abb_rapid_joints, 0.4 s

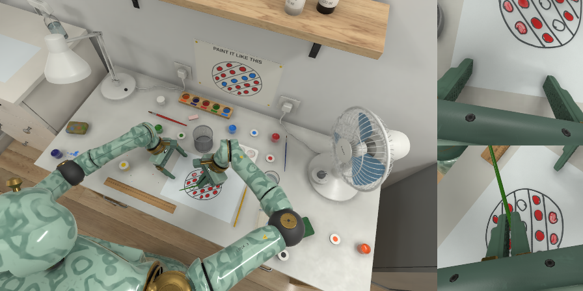R joints 106 54 -102 101 -85 91 -119, 465 -203 812, -36 42 -83, 75 66 1, 5. L joints 70 5 -56 79 100 -99 -14, 535 -87 766, -11 -54 -84, -98 20 0, 96. Torso joints 178. Base. Camera 192 -323 1700, 45 9 -89, 22 -98 1
T_ROB_R: MoveAbsJ [106.3,54.0,-102.3,101.0,-85.1,90.6,-118.6], vmax, fine, tool0;
T_ROB_R: g_MoveTo 4.6;
T_ROB_L: MoveAbsJ [69.8,5.2,-56.4,78.6,100.2,-98.7,-14.1], vmax, fine, tool0;
T_ROB_L: g_MoveTo 95.9;
Set_torso [178.3];
Set_base [0.0,0.0,0.0];

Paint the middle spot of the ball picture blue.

T_ROB_R: MoveAbsJ [106.3,53.9,-102.3,100.8,-85.0,90.7,-118.8], vmax, fine, tool0;
T_ROB_R: g_MoveTo 0.4;
T_ROB_L: MoveAbsJ [69.6,5.1,-56.6,78.0,99.8,-98.7,-14.4], vmax, fine, tool0;
T_ROB_L: g_MoveTo 96.0;
Set_base [-0.1,-0.1,0.0];
